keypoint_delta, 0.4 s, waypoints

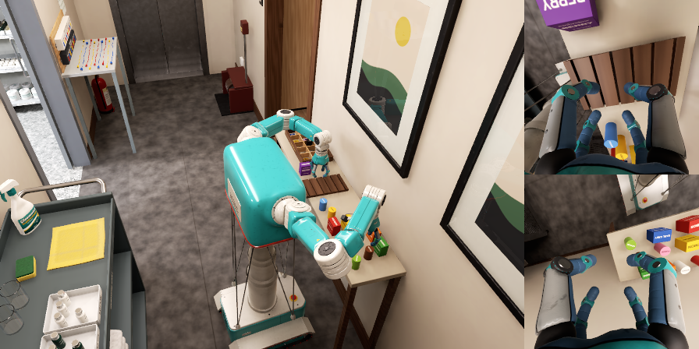R 379 1147 981, 1 100 0, 72 0 70, 59, tips 0 -36 123, 36 0 123, 0 36 123, -36 0 123. L 289 1316 1569, 1 100 -1, 67 0 74, 50, tips 0 32 123, 31 0 124, 0 -32 124, -32 0 123. Base. Camera 2276, 0 65 76, 100 1 0

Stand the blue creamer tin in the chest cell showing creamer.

R500500500497500497503500503t500501500i500500500m500500500r500500500 L507512335497501500500500498t500500500i500500500m500500500r500500500 B500500500
